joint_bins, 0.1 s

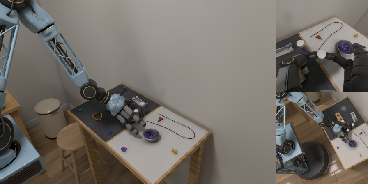R joints -37 38 -40 138 -146 28 -74, 654 -125 68, 60 -51 -62, -64 -77 1, 16, tips 0 -23 158, 30 102 173, 0 17 159, -30 102 173. Torso joints 481. Base. Camera 93 -757 766, 56 62 -55, 72 -70 -5

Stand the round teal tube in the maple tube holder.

115 122 115 128 137 119 117 2 128 128 128 128 126 129 128 128 128 128 127 129 128 128 128 128
